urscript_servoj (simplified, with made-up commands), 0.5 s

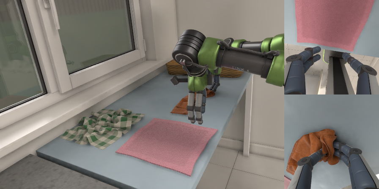R joints 29 -5 89 52 -73 96, 463 -310 799, 16 14 -98, -71 -67 -21, 7, tips 0 -15 146, 12 9 148, -12 9 148. L joints 0 -17 120 40 -97 102, 351 149 897, 0 0 -100, 8 -100 0, 56, tips 0 37 146, 12 -36 146, -12 -36 147. Torso joints 709. Base. Camera 126 782 1231, 53 -77 -35, -84 -53 -12
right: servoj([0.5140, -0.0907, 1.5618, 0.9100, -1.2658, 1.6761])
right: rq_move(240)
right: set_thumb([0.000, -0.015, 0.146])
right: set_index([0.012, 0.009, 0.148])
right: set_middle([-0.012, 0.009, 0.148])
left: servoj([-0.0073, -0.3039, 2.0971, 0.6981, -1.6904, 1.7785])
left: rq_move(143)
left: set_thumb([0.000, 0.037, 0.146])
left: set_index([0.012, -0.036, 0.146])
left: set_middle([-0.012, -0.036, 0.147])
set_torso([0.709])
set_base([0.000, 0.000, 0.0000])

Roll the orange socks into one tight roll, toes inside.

right: servoj([0.3781, -0.0616, 1.6553, 0.6502, -1.3086, 1.9232])
right: rq_move(255)
right: set_thumb([0.000, -0.002, 0.141])
right: set_index([0.012, -0.004, 0.144])
right: set_middle([-0.012, -0.003, 0.143])
left: rq_move(142)
set_base([0.000, 0.000, 0.0001])
